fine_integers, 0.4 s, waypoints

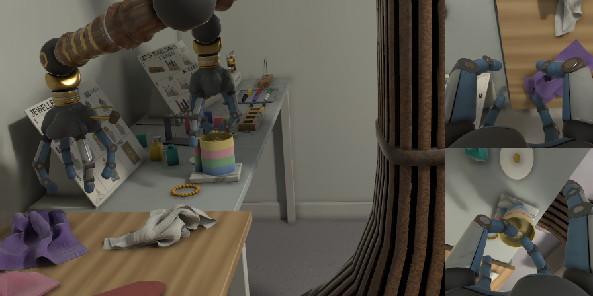R 432 18 129, 0 0 -100, -93 36 0, 14, tips 0 -17 162, 121 0 175, 0 17 163, -121 0 175. L 706 350 123, 0 0 -100, -62 79 0, 104, tips 0 62 178, 62 0 179, 0 -62 179, -62 0 178. Base. Camera 174 1620 566, 14 -95 -29, -99 -12 -9
43191,1754,12931,17772,-25883,-47,1439,0,-1717,16205,12093,7,17469,8,1682,16273,-12106,5,17463,70554,34980,12274,-10285,29680,-4,10372,0,6167,17850,6172,5,17852,36,-6165,17858,-6153,-23,17838,0,0,0

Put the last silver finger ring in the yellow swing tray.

43191,1754,12731,17648,-26021,-25,122,0,-1501,16062,12057,7,17487,31,1199,15976,-12068,5,17482,70610,34843,12254,-10359,29651,24,10433,0,6227,17852,6274,3,17856,37,-6200,17863,-6160,-23,17844,50,38,-5
